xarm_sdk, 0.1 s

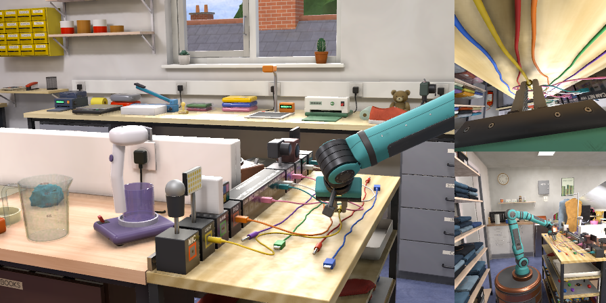R 454 145 31, 36 -61 -70, 86 51 0, 11. Base. Camera -344 1385 471, 68 -70 -19, -72 -69 -3
arm.set_servo_cartesian([454.1, 145.2, 31.2, -179.8, 45.4, 120.8])
arm.set_gripper_position(89)
base.move(0.0, 0.0, 0.0)

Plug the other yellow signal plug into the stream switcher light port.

arm.set_servo_cartesian([449.0, 169.9, 70.3, -179.8, 44.9, 131.3])
arm.set_gripper_position(0)
